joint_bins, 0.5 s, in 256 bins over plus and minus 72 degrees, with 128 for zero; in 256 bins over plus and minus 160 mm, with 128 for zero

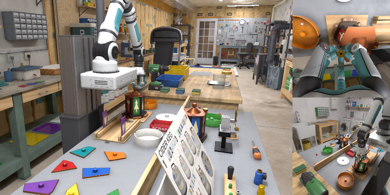R joints -83 22 129 -3 37 -130, 115 362 185, 2 -15 -99, -82 -57 7, 19, tips 0 -19 146, 16 -6 146, 10 12 146, -10 14 146, -17 -7 146. Torso joints 791. Base. Camera 661 -1177 554, -29 92 -26, 95 30 1

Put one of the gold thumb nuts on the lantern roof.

128 128 128 128 128 128 7 128 128 128 128 128 128 128 128 128 128 128 128 128 128 128 128 128 128 128
